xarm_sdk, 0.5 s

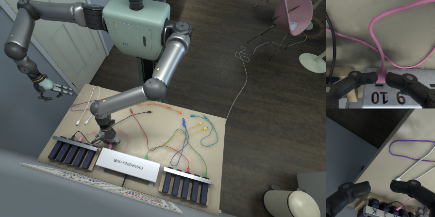R 467 -437 139, 19 16 -97, -65 76 0, 25, tips 0 -23 129, 23 103 129, 0 20 130, -23 103 129. L 622 -23 43, 35 7 -93, -4 100 6, 10, tips 0 16 129, 23 -104 128, 0 -12 131, -23 -104 128. Base. Camera 768 305 966, -46 -8 -89, -26 96 5
right.set_servo_cartesian([467.3, -437.1, 138.5, -179.8, 14.3, -139.5])
right.set_gripper_position(170)
right.move_thumb(0.0, -22.6, 128.7)
right.move_index(23.0, 102.7, 129.0)
right.move_middle(0.0, 20.3, 130.1)
right.move_ring(-23.0, 102.5, 129.2)
left.set_servo_cartesian([621.6, -23.3, 42.9, 176.2, 20.8, -179.3])
left.set_gripper_position(65)
left.move_thumb(0.0, 15.7, 129.2)
left.move_index(23.0, -103.8, 128.0)
left.move_middle(0.0, -11.5, 131.0)
left.move_ring(-23.0, -103.5, 127.9)
base.move(0.0, 0.0, 0.0)

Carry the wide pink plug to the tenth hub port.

right.set_servo_cartesian([466.6, -436.9, 139.0, -179.8, 14.4, -139.5])
right.set_gripper_position(171)
right.move_thumb(0.0, -22.7, 128.9)
right.move_index(23.0, 103.1, 128.6)
right.move_middle(0.0, 20.2, 130.2)
right.move_ring(-23.0, 102.6, 128.8)
left.set_servo_cartesian([640.1, -20.9, 44.4, 176.3, 21.0, -181.7])
left.set_gripper_position(0)
left.move_thumb(0.0, 7.1, 123.8)
left.move_index(23.0, -104.0, 128.3)
left.move_middle(0.0, 1.3, 123.3)
left.move_ring(-23.0, -103.4, 128.1)
